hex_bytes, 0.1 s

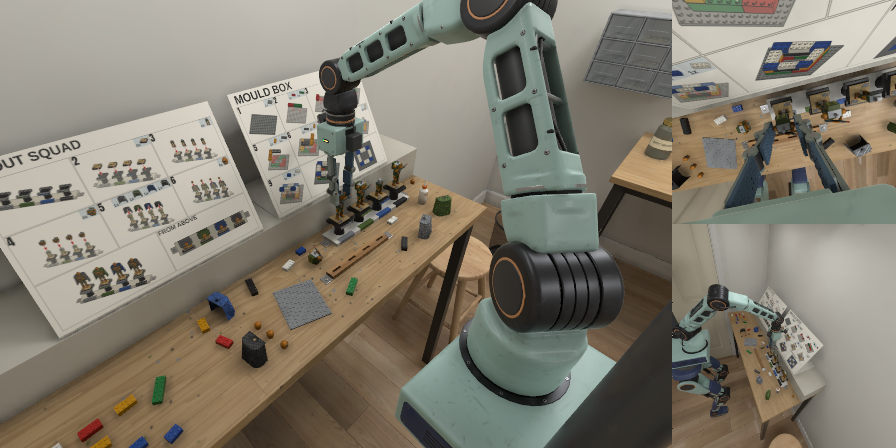R 18 497 770, 2 100 -4, 69 2 72, 35. Base. Camera 635, 1 61 79, 100 -1 0

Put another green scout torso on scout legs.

8037FF819800800800CDC800800800
